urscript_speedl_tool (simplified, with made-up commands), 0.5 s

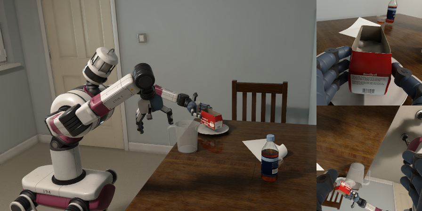R -38 446 1246, 12 91 40, -99 12 1, 99, tips 0 -59 145, 23 58 147, 0 58 147, -23 58 146. L 243 649 1925, 50 18 -84, -86 1 -51, 60, tips 0 41 145, 23 -35 146, 0 -37 147, -23 -37 147. Camera 1488, -2 29 96, 100 6 0

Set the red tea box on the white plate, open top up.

right: speedl(in_tool([0.000, 0.000, 0.000, 0.00, 0.00, 0.00]), a=5)
right: rq_move(53)
right: set_thumb([0.000, 0.000, 0.000])
right: set_index([0.000, 0.000, 0.000])
right: set_middle([0.000, 0.000, 0.000])
right: set_ring([0.000, 0.000, 0.000])
left: speedl(in_tool([-0.020, 0.001, 0.003, 0.00, 0.01, 0.00]), a=5)
left: rq_move(163)
left: set_thumb([0.000, 0.000, 0.000])
left: set_index([0.000, 0.000, 0.000])
left: set_middle([0.000, 0.000, 0.000])
left: set_ring([0.000, 0.000, 0.000])
